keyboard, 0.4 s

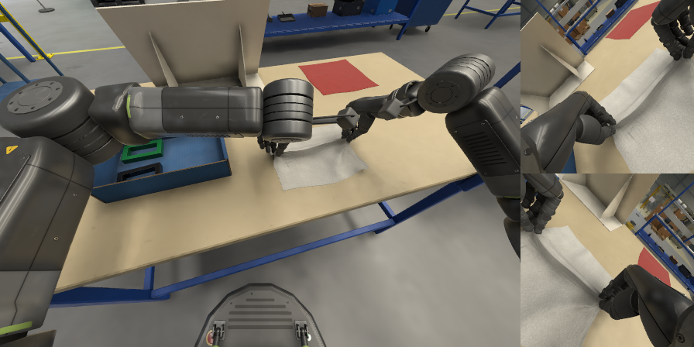R 245 339 368, -2 100 3, -47 -3 88, 0, tips 15 37 125, 22 49 125, 4 48 125, -12 47 121, -27 49 109. L 48 339 315, 0 100 4, 4 4 -100, 0, tips 15 -38 125, 23 -49 125, 4 -48 126, -12 -47 122, -28 -49 109. Base. Head 0 39. Camera 373, 0 82 57, 100 0 0

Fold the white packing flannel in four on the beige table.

R> a2 r52 w3 i2 j1 L> a3 r51 w1 i2
